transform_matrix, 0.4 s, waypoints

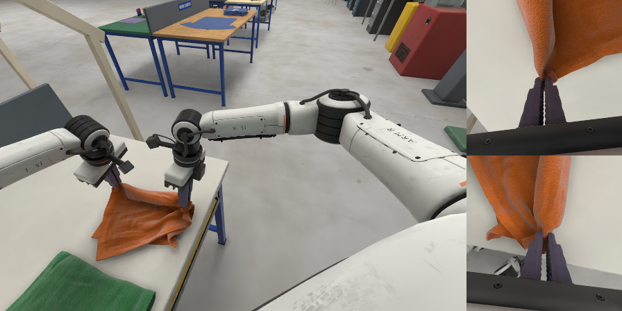R 475 -23 862, -3 22 -97, 74 -65 -17, 8. L 634 165 864, 30 17 -94, -75 65 -12, 4. Base. Head -24 46. Camera 144 -33 1362, 64 -29 -72, -41 -91 0
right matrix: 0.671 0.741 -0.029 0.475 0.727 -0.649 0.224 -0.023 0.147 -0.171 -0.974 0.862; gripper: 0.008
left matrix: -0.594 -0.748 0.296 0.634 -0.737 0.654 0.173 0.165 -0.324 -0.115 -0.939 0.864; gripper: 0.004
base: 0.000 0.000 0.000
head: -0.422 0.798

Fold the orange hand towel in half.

right matrix: 0.671 0.740 -0.035 0.498 0.727 -0.648 0.226 -0.044 0.144 -0.178 -0.973 0.839; gripper: 0.005
left matrix: -0.583 -0.743 0.329 0.658 -0.733 0.655 0.180 0.144 -0.349 -0.136 -0.927 0.841; gripper: 0.000
